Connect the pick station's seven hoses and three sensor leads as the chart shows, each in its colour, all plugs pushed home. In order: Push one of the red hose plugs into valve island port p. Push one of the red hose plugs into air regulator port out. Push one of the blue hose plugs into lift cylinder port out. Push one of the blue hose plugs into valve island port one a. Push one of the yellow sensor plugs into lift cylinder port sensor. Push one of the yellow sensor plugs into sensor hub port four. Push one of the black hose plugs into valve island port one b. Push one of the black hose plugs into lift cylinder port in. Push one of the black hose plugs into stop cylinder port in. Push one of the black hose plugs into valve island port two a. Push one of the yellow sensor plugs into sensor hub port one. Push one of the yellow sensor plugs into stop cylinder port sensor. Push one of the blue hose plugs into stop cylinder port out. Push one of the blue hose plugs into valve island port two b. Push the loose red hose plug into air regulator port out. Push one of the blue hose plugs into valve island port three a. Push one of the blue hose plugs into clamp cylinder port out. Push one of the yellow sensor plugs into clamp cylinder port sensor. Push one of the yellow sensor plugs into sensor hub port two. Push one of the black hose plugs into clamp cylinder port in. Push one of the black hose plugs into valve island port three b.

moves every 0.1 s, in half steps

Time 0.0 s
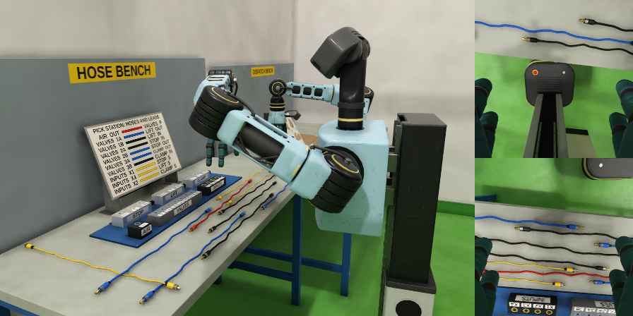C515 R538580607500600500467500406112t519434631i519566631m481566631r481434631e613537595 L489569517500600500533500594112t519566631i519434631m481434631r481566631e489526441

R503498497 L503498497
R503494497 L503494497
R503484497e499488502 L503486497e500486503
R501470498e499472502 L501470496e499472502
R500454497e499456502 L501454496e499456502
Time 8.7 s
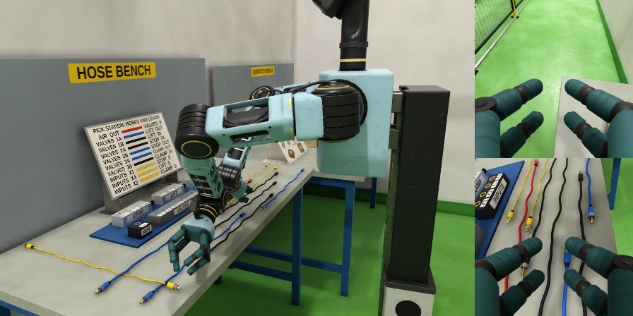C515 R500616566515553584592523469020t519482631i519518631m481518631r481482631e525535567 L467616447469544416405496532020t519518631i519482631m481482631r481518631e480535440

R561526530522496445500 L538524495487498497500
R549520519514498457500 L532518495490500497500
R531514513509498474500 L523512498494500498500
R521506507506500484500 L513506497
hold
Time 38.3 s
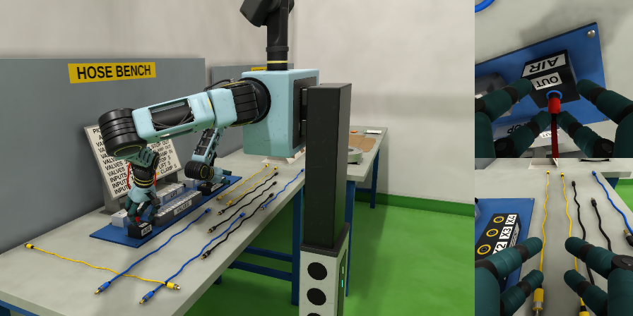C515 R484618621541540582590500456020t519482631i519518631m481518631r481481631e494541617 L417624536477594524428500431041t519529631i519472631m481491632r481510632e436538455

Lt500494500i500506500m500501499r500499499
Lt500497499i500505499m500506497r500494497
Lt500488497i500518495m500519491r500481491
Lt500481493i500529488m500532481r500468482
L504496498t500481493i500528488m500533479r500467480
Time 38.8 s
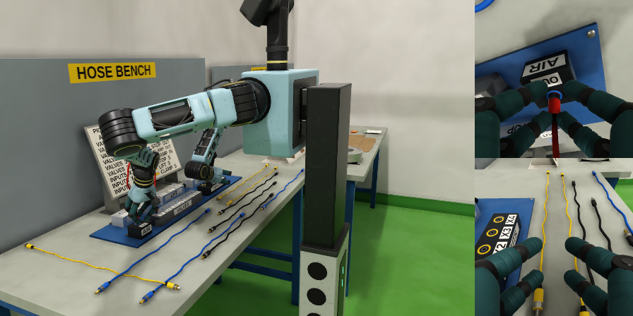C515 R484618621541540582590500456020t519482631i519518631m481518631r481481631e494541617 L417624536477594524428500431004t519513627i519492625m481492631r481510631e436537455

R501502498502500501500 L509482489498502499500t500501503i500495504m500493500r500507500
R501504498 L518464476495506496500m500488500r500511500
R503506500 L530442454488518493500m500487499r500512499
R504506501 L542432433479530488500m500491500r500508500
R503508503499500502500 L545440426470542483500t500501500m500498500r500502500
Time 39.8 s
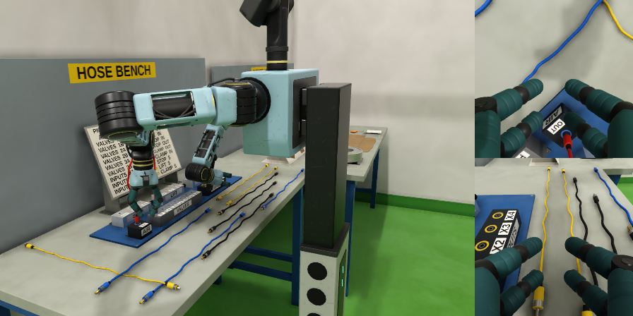C515 R483621621540540582590500456020t519482631i519518631m481518631r481481631e495542616 L428610515500599489404497474019t519518631i519482631m481482631r481518631e437527449

R503506503500500500500 L516512464445546488500
R502504501501500498500 L515516469442544491500
R500504500 L514520473441544496500
R500504500 L511522478442542499500
R501504498 L508526484441540503500
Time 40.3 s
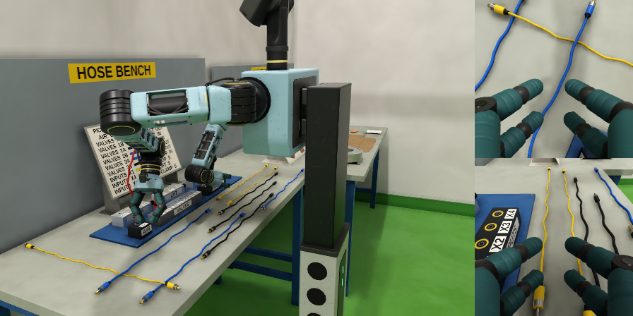C515 R483622622540540583590500456020t519482631i519518631m481518631r481481631e494543615 L430614507495587450400498507019t519518631i519482631m481482631r481518631e432528466

R501504498 L507528485441540506500
R501504498503500500500 L506530487440538510500
R501504498 L503532490440538513500
L501532493443534515500
R503502497 L498532496448530516500
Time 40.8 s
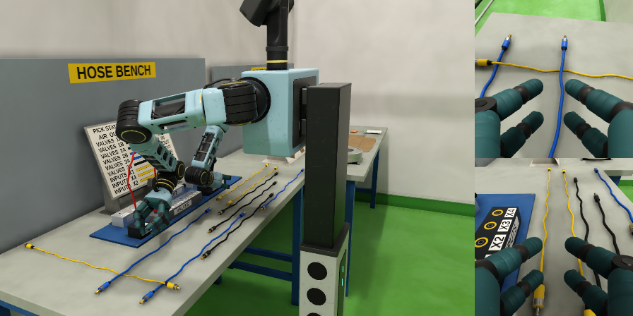C515 R483623621540538583590500456020t519482631i519518631m481518631r481481631e494544614 L430620504472556422406500534019t519518631i519482631m481482631r481518631e434537489

L498524499458522517500
R504502498 L500518500469516513500
L500510500482510509500
hold
hold
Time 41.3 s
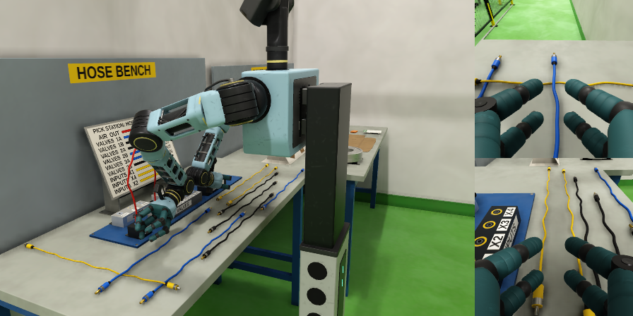C515 R483623621540538583590500456020t519482631i519518631m481518631r481481631e494544614 L429623504460539417410500543019t519518631i519482631m481482631r481518631e439545500

hold
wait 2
R503498497 L500500497
R501498496 L501500496
L501500496
hold
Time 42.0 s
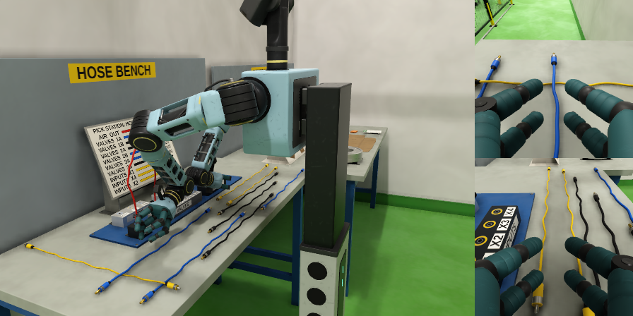C515 R483623621540538583590500456020t519482631i519518631m481518631r481481631e494544614 L429623504460539417410500543019t519518631i519482631m481482631r481518631e439545499

hold
hold
B500503500
B500513500
B500528500
B500542499
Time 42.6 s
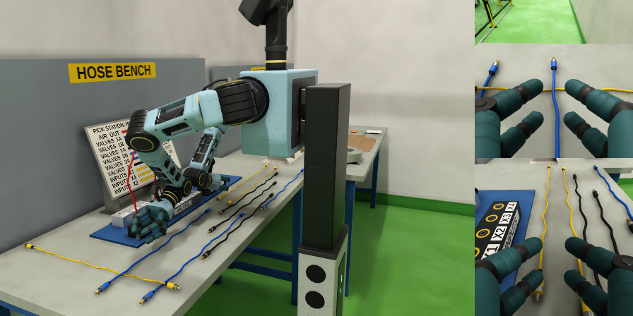C515 R481623616540539583590500456020t519482631i519518631m481518631r481481631e491544609 L427623499460539417410500543019t519518631i519482631m481482631r481518631e437545495

B501551499
B501555500
B501555500
B500550499
B500541499
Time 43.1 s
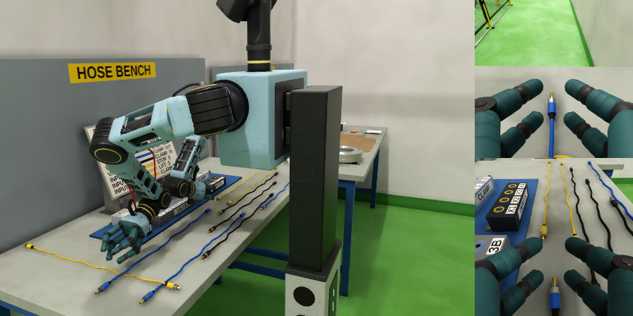C515 R468623590541538583590500456020t519482631i519518631m481518631r481481631e480544585 L413623473460540417410500543019t519518631i519482631m481482631r481518631e425545471

B500528500
B500514500
hold
R505502507
L503498503
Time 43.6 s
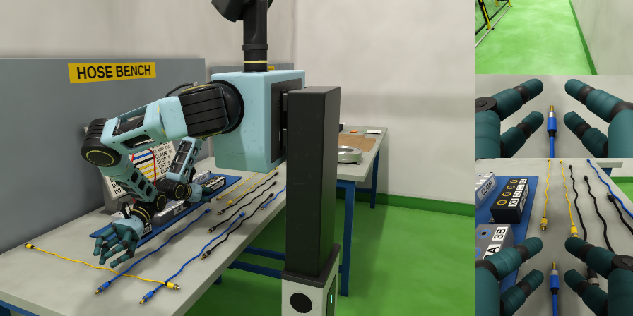C515 R466623586541539583590500456020t519482631i519518631m481518631r481481631e477544579 L412623469460539417410500543019t519518631i519482631m481482631r481518631e422545465

hold
hold
hold
hold
hold
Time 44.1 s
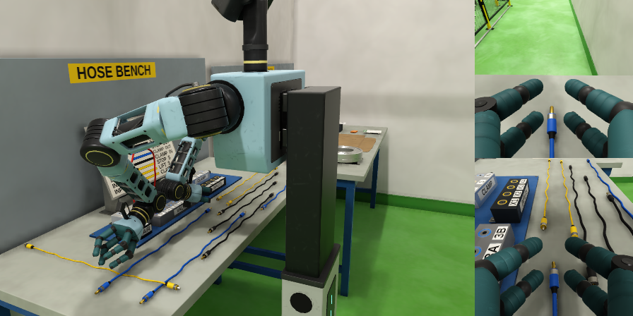C515 R466623585541538583590500456020t519482631i519518631m481518631r481481631e477544578 L411623469460539417410500543019t519518631i519482631m481482631r481518631e422545464

R505512504500498500500 L503510500
R506526508500496500500 L502524494500498500500
R506542508499494502500 L502542491
R506550508499494502500 L502550491500498500500
R506552505 L502552494
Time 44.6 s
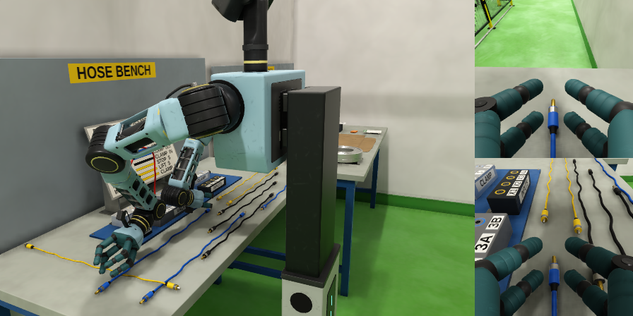C515 R467630587538539584591500459020t519482631i519518631m481518631r481481631e477548577 L411630468461539416409500542019t519518631i519482631m481482631r481518631e424549465

R505548504 L503548497
R503538503 L503538500
R502526501 L503526500500500500500
R503514500 L503514500
hold
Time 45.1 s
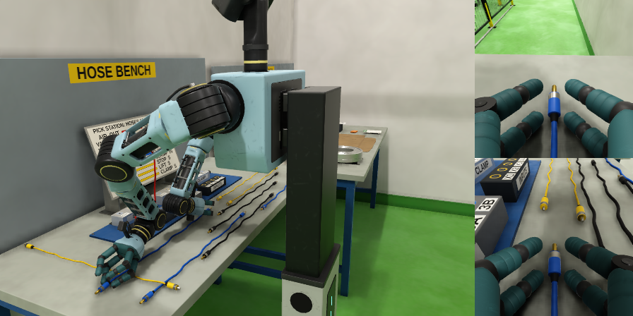C515 R467637587538539584591500459020t519482631i519518631m481518631r481482631e478554574 L412637468462538416409500542019t519518631i519482631m481482631r481518631e427556467

Rm500500501
R501502498
hold
Rr500501501
Rt500505500i500495500m500495500r500505500 Lt500495500i500505500m500505500r500496500
R503502500
Rt500505500i500495500m500494500r500506500 Lt500495500i500505500
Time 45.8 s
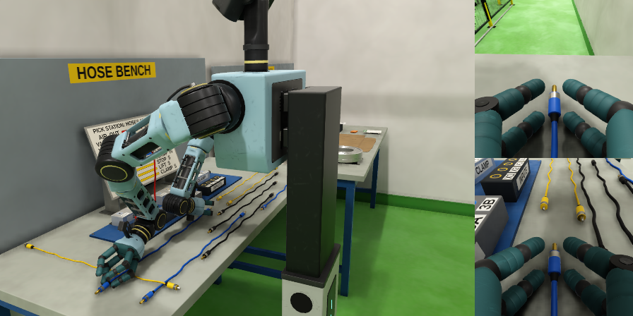C515 R467637587538539584591500459014t519485631i519515631m481517632r481483631e478554574 L412637468461539416409500542013t519514631i519485631m481484631r481517631e427556467

Rt500504500i500495500m500493500r500506500 Lt500496500i500504500m500505500r500495500
Rt500503499i500495499m500493498r500505499 Li500503500r500495500
Rt500511495i500484493m500481492r500516493 L500500500t500499499m500502499r500498499
Rt500518491i500475486m500471484r500526486 Lt500495498i500508497m500509497r500492497
Rt500513494i500481490m500477488r500519490 Lt500499500i500501500m500503500r500497500
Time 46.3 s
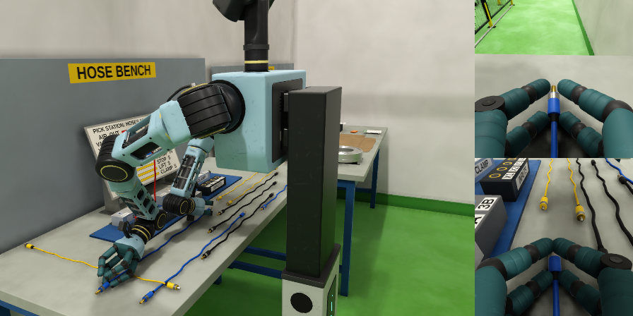C515 R467637587538539584591500459000t519494628i519505628m481511630r481492630e479554574 L412637468461539416409500542004t519510630i519490631m481488631r481513631e427556467

Ri500485492 Lt500500501
Rt500508497i500487494m500481491r500515492 Lt500502501r500498501
Rt500507497i500489494m500482492r500514493 Lm500501500
Rt500506498i500490495m500484493r500513494
Rt500495502i500505502m500499501r500497502
hold
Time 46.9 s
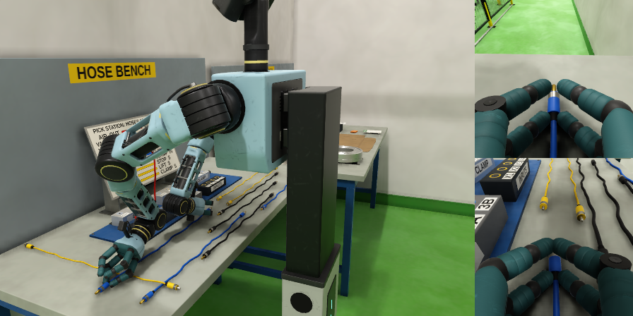C515 R467637587538539584591500459000t519493629i519506629m481511631r481491630e478554574 L412637468461539416409500542004t519510631i519490631m481489632r481511632e427556467

Ri500505502r500497502
Rr500498501
Rr500498501
Lt500509500i500490500m500506498r500494498
Lt500518500m500510496r500490496
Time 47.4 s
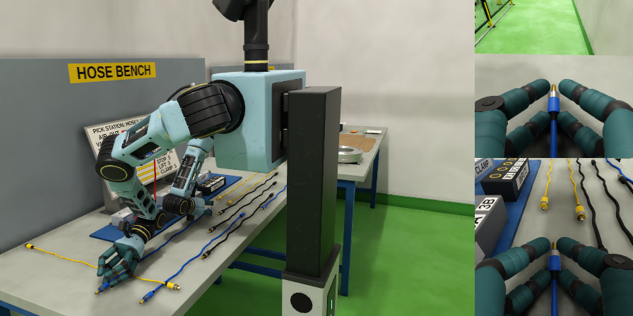C515 R467637587538539584591500459005t519489631i519510631m481511631r481489631e478554574 L412637468461539416409500542012t519514631i519486631m481489631r481511631e427556467

Rm500498500 Li500490500m500514495r500486495
Li500488500m500516493r500484493
Li500490500m500516493r500484493
Lm500517492r500483492
hold
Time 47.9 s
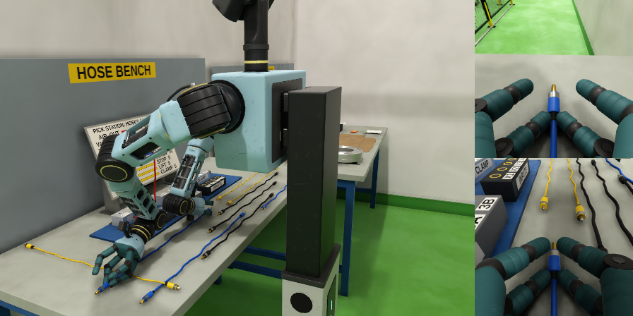C515 R467637587538539584591500459005t519489631i519510631m481511632r481489631e478554574 L412637468461539416409500542040t519528631i519472631m481490631r481510631e427556467

hold
hold
Rm500498499
hold
Rr500499500
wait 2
Rt500482500i500511500m500492498r500508498
Rm500488496r500512497
Ri500511500m500486495r500513496
Ri500512500m500485494r500514495
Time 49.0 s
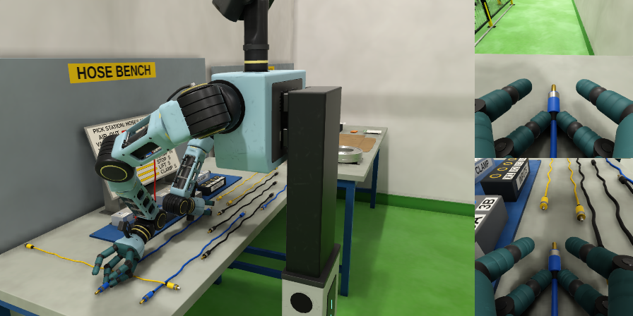C515 R467637587538539584591500459030t519473631i519520631m481511632r481491632e478554574 L412637468461539416409500542040t519528631i519472631m481490631r481510631e427556467

Rm500484493r500516493
Rm500483492r500517492
hold
Rr500517491
hold
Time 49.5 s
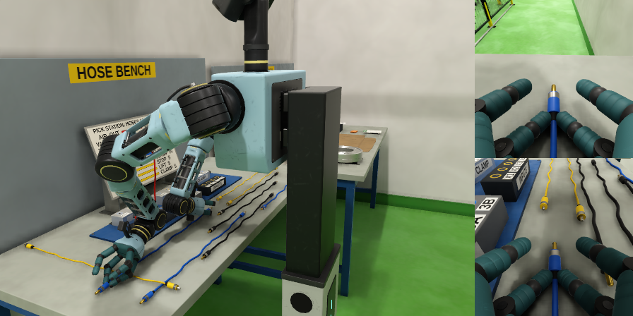C515 R467637587538539584591500459041t519471631i519528631m481511632r481491631e478554574 L412637468461539416409500542040t519528631i519472631m481490631r481510631e427556467

hold
R503498505489500504500 L500494497511500496500
R505492507477500509500 L498488493523500491500
R507484511463500516500e524446582 L498480490537500484500
R507478511454500522500e542442600 L497476487543500479500
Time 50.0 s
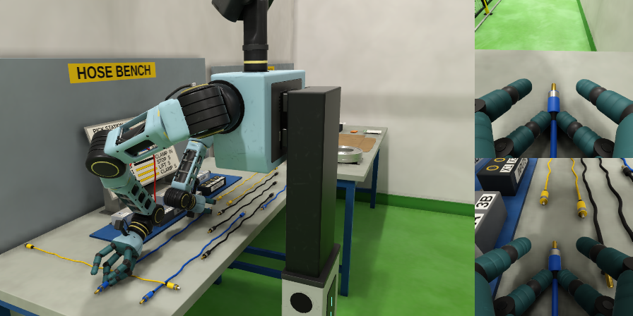C515 R467636588535550579591499460041t519471631i519529631m481510631r481491631e480549580 L411636467463549421409500542040t519528631i519472631m481490631r481510631e423550462

R508474512447502524500e568446613 L499474486550498477500e454434395
R508472512446502525500e585448611 L499472486553498476500e465442378
R507466511444502527500 L497468487554498475500e478450366
R508460509444502527500 L497462487554500475500e494458356
R507454504443502525500 L500456490554500475500e509460357
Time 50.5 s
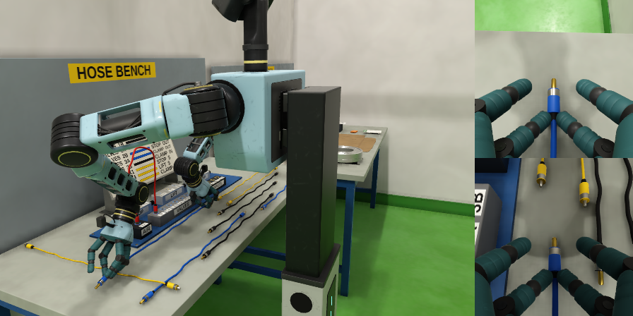C515 R468631590523582552591500459041t519471631i519529631m481510631r481491631e497537603 L411631466476581447409500542040t519528631i519472631m481490631r481510631e415538436

R507450498444502524500 L505452494554500475500e522462363
R505452491444502524500 L509452502554500475500
R504456485443502525500 L512456507554500475500
R501464480446500525500 L514464511553500476500
R498470477448500525500 L516472516550500477500
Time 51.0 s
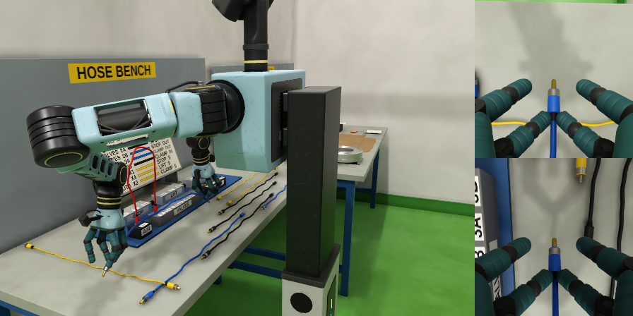C515 R469622587507599514591500458041t519471631i519529631m481510631r481491631e521529614 L413622467493598483409500542040t519528631i519472631m481490631r481510631e422531409

R495480478457500521500 L514482517544500482500
R495486481466500516500 L511490515533500485500
R497492487478500511500 L508494509520500491500
hold
hold
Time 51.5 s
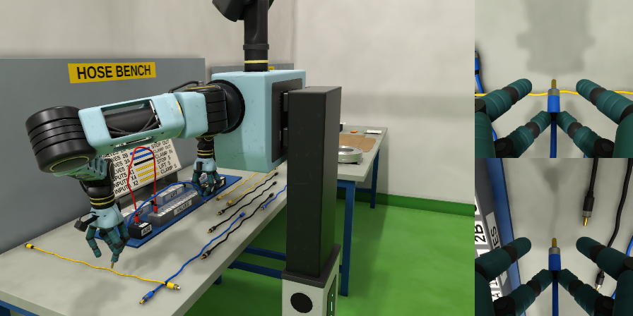C515 R467619583496600491591500458041t519471631i519529631m481510631r481491631e532529615 L415619470503600505409500542040t519528631i519472631m481490631r481510631e427530400

R501500498
hold
hold
B501494500
B502483500
B503471500
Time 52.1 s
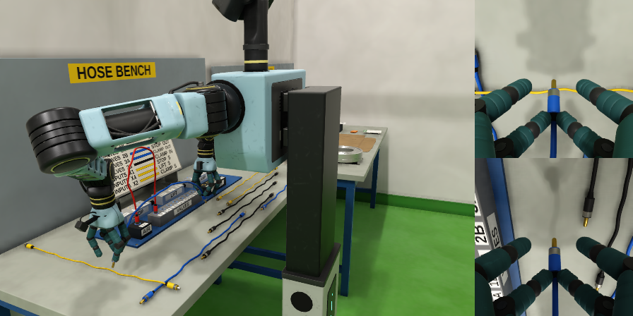C515 R468619584496600492591500458041t519471631i519529631m481510631r481491631e533529618 L416620472503600506409500542040t519528631i519472631m481490631r481510631e428530402

B504460500
B506451500
L503498505 B507444500
B507439500
B507437500
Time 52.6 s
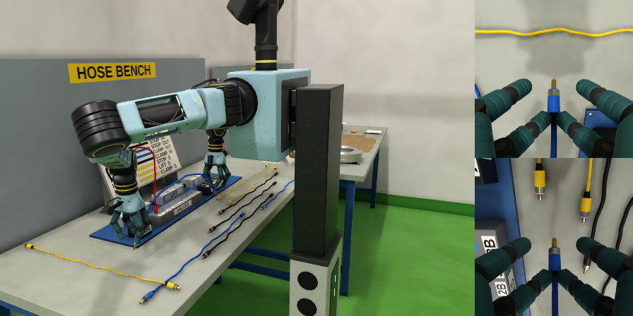C515 R477620610496600491591500458041t519471631i519529631m481510631r481491631e541529642 L424619497503600506409500542040t519528631i519472631m481490631r481510631e437530427

B507438500
B506442500
B506448500
B505456500
B504466500
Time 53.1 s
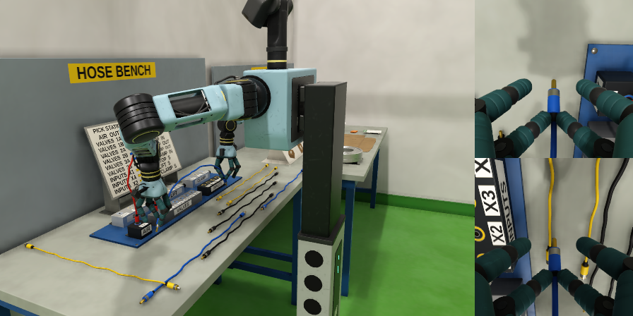C515 R487620638495599491591500458041t519471631i519529631m481510631r481491631e551529669 L434619525503600505409500542040t519528631i519472631m481490631r481510631e446530454

B503477500
hold
hold
hold
hold
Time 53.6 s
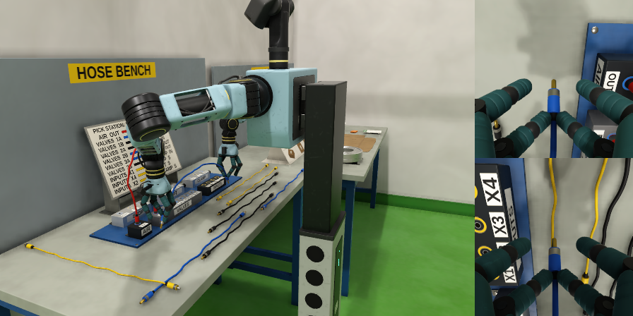C515 R488619642496600491591500458041t519471631i519529631m481510631r481491631e553529675 L436619529503600506409500542040t519528631i519472631m481490631r481510631e448530459

hold
hold
hold
hold
hold
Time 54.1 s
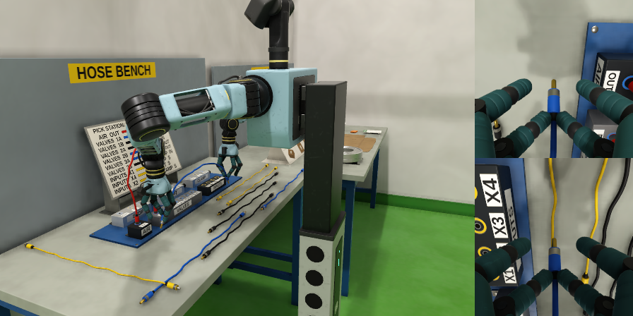C515 R488620643496599491591500458041t519471631i519529631m481510631r481491631e553529674 L436619530503600506409500542040t519528631i519472631m481490631r481510631e448530459

R493490486500506500500 L498480496496500502500
R482480478499514502500 L497458495492498504500
R465468461496528502500 L494432495486496507500
R448462450493540505500 L494416495482494509500
R433458440492550506500 L491406495480492509500
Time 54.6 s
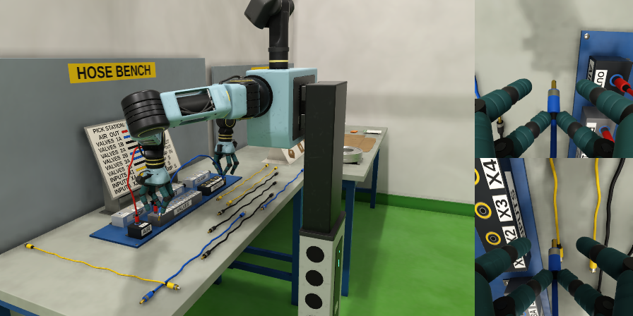C515 R483615637493599490584500446041t519471631i519529631m481510631r481491631e548529674 L435610529499600499409500541040t519528631i519472631m481490631r481510631e448527459

R420458437492558506500 L491400495477490509500
R412462438494562508500 L489402494477488509500
R405466440492564509500e415494477 L490406497477488509500e483464527
R401472444494564511500 L488410498477488509500e480460533
R395476448495562512500 L487414500475488508500
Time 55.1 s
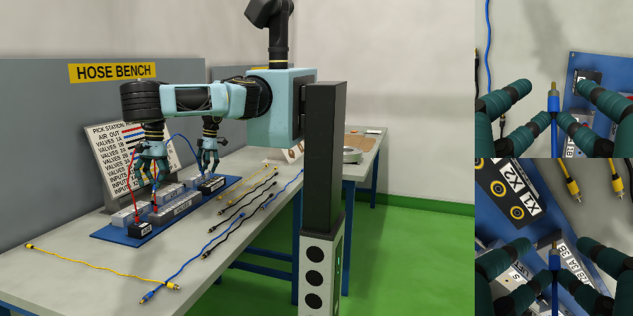C515 R463608624484598491552500415041t519471631i519529631m481510631r481491631e532528670 L432589527493598483406499533040t519528631i519472631m481490631r481510631e446521462

R390484454497562510500 L486416501475486508500
R382492457497562510500 L483418504474486507500
R376508465497562510500 L480422509472486506500
R374522471498558512500 L477428512472488506500e478456565
R386538481500548510500 L478442518473490504500e481450570
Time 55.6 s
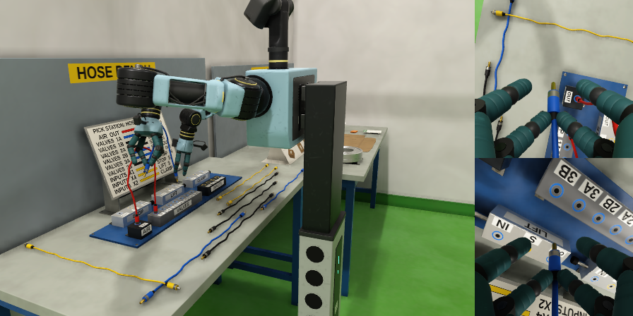C515 R437607616475597498509500400041t519471631i519529631m481510631r481491631e511531658 L427572528490593464403499524040t519528631i519472631m481490631r481510631e442513472

R404546488500536510500 L480456518476490504500e488448565
R434546495501524508500 L486472517482492503500e491460558
R458540497501514506500 L493482512486496504500e496472543
R482524500 L498490509e497484526
R494512501
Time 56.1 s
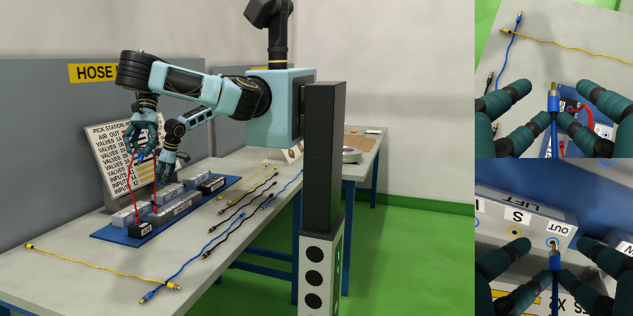C515 R422616614472596503490500401041t519471631i519529631m481510631r481491631e501538647 L424566531490587451402500519040t519528631i519472631m481490631r481510631e440505483

hold
R503500503500500503500
hold
hold
hold
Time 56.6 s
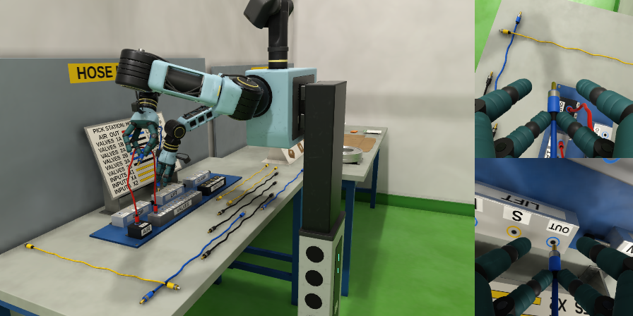C515 R422617614471596503490500401041t519471631i519529631m481510632r481491631e502538647 L424566531490587451402500519040t519528631i519472631m481490631r481510631e440504483

hold
hold
hold
hold
hold
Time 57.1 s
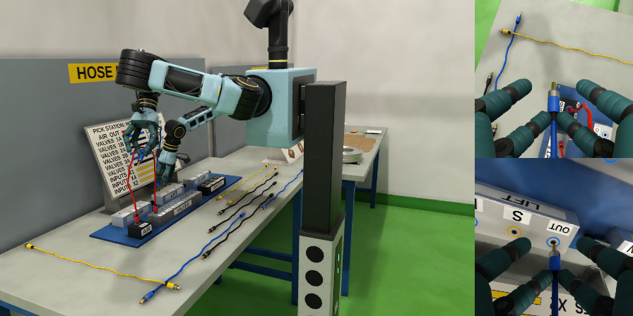C515 R422617614471596503490500401041t519471631i519529631m481510631r481491631e502538647 L424566531490587451402500519040t519528631i519472631m481490631r481510631e440504483

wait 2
R506504502
R507508504
R505510504
R500508503
R497506500
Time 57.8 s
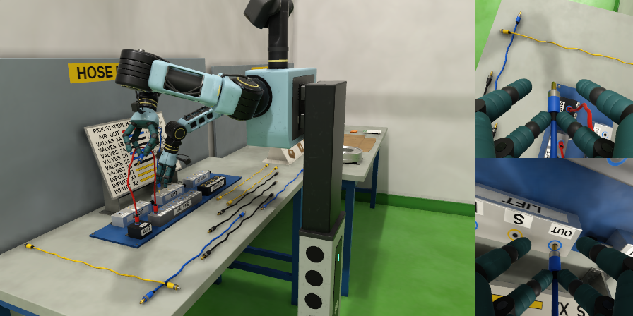C515 R422618615471596503490500401041t519471631i519529631m481510631r481491631e502539647 L424566531490587451402500519040t519528631i519472631m481490631r481510631e440504483

R497504500
R497504500
R497504500
R500504500
R503504500
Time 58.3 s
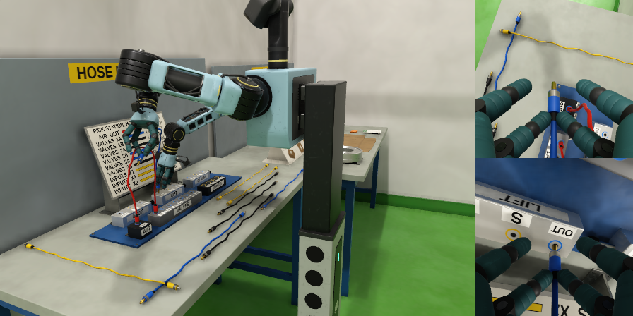C515 R421620615471596503490500401041t519471631i519529631m481510631r481491631e501540646 L424566531490587451402500519040t519528631i519472631m481490631r481510631e440504483

hold
hold
hold
R503500500
R504504501
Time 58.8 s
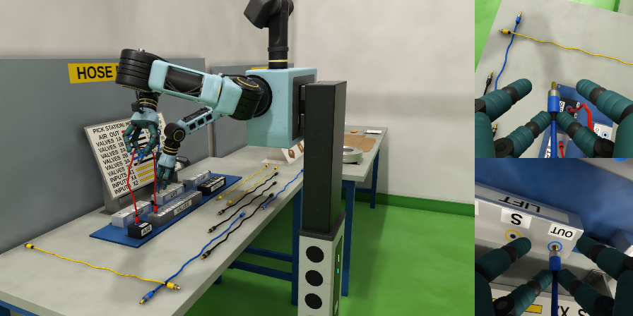C515 R421620615471596503490500401041t519471631i519529631m481510631r481491631e501540646 L424566531490587451402500519040t519528631i519472631m481490631r481510631e440504483

R506508499
R507514501
R506516499
R504520501
R502520501
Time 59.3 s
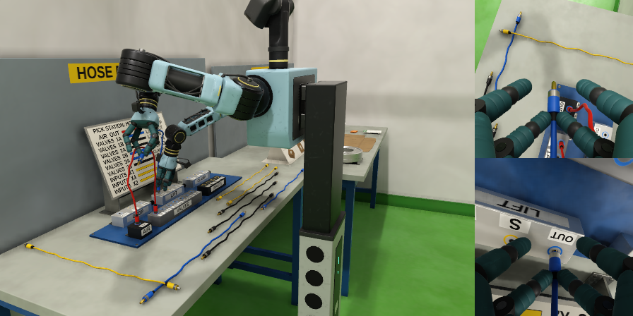C515 R421622615470595503490500401041t519471631i519529631m481510631r481491631e501541645 L424566531490587451402500519040t519528631i519472631m481490631r481510631e440504483

R503522503
R504524501
R503528503
R503530503m500495499r500503499
R503526503m500491498r500505499
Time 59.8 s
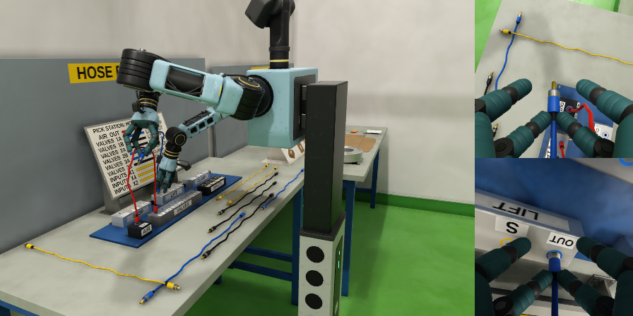C515 R421624614469595503490500401041t519471631i519529631m481510631r481491630e501542645 L424566531490587451402499519040t519528631i519472631m481490631r481510631e440504483

Rm500488497r500508498
R505520504r500511498
R505510504r500510498
R505504504m500488497r500510499
R503498503
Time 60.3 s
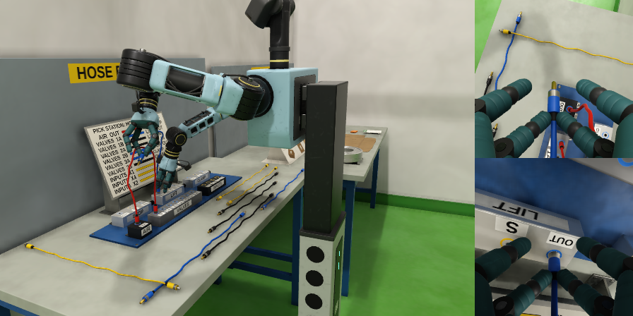C515 R421624614469595503490500401041t519471631i519529631m481510632r481491632e501542645 L424566531490587451402500519040t519528631i519472631m481490631r481510631e440505484

R503496503
hold
Rm500494496r500503497
Rr500502497
Rm500493496r500500497
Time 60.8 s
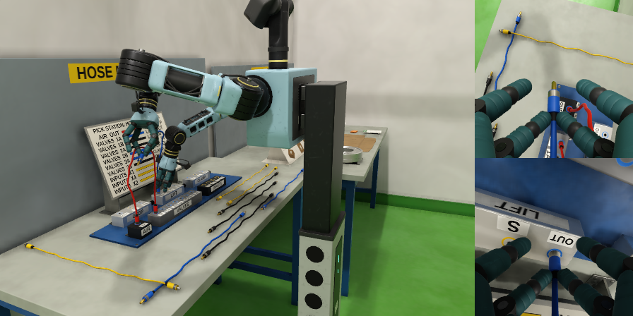C515 R421623615471596503490500400041t519471631i519529631m481511632r481490632e501542645 L424566531490587451402500519040t519528631i519472631m481490631r481510631e440504483

Rm500490494r500503496
Rt500511500i500489500m500498499r500501499
Rt500507499i500488498m500488495r500512496
Rt500518494i500472489m500472484r500528485
Rt500525488i500461478m500458470r500542471
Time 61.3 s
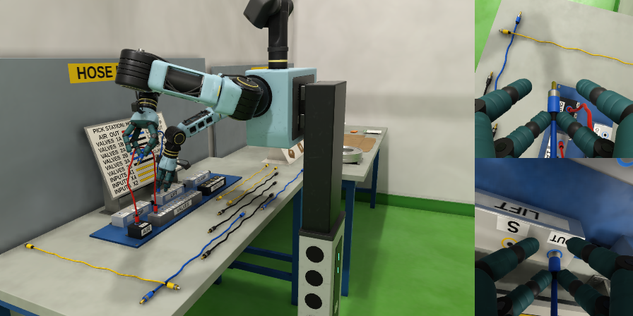C515 R421623615471596503490500401019t519481629i519516629m481510631r481491630e501542645 L424566531490587451402500519040t519528631i519472631m481490631r481510631e440504483

R504494501t500501502i500502502m500510500r500489501 L506498502501494498500
R510488500m500512500r500487501 L509500502507488498500e504488501
R516480500501498498500m500513499r500485500e502484510 L515502504513476497500e508486494
R524472499500494497500m500508500r500491500e504478514 L521504507520466498500e508492484
R530468499499492492500t500499500m500501500r500499500 L525508510526456500500e506506474
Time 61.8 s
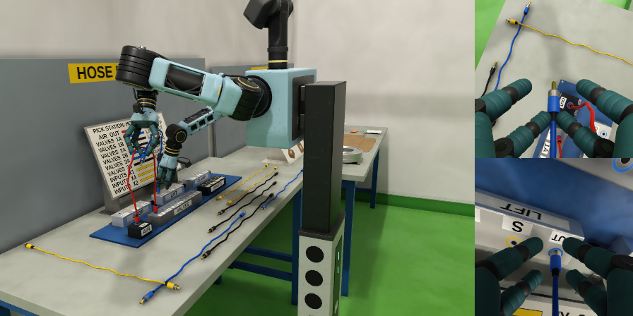C515 R423621615471596503491500400018t519482631i519517630m481521631r481479631e502540647 L426566532497590456400500508040t519528631i519472631m481490631r481510631e441503482

R537462499499488489500m500497501 L529514516532448503500e507514467
R544464500500486484500m500497500r500503500 L529520521533444504500e508516462
R547464503500482482500m500498500 L532524527533440507500e506522464
R553468505501480477500 L531528531532440508500e505526465
R558470509500476474500 L532534537531440513500
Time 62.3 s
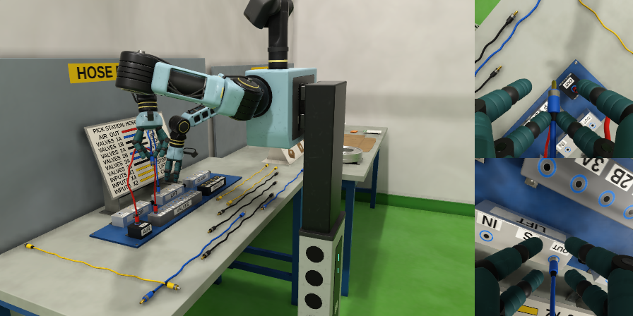C515 R432613615482598500502501400019t519482631i519518631m481518631r481482631e505534652 L432571537507598479406499467040t519528631i519472631m481490631r481510631e442506474

R564474511503472471500 L531540541530440514500
R568478515504468467500 L530544545527440517500
R574482520509464461500 L527548548526440519500
R581486525511462455500 L526554553523440522500
R584490530515458453500 L524558556521442522500
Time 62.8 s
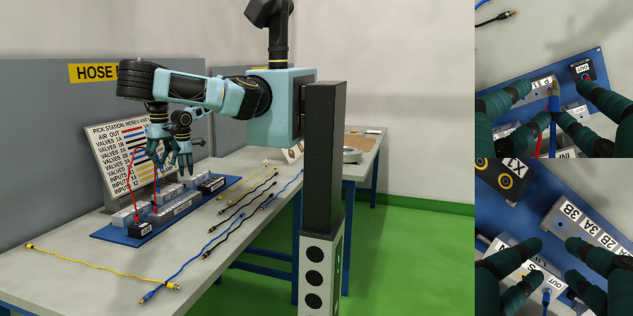C515 R447609618506600503526501403019t519482631i519518631m481518631r481482631e507531654 L437581547498600500430499429040t519528631i519472631m481490631r481510631e442510472

R584496533518456453500 L521560556518444522500e479508550
R584502536522456451500 L515560557516448521500e477508559
R583506537525456451500 L511560553513454519500
R582510539529456452500 L506558549510460516500
R579514539532456454500e478502474 L502558545509464515500
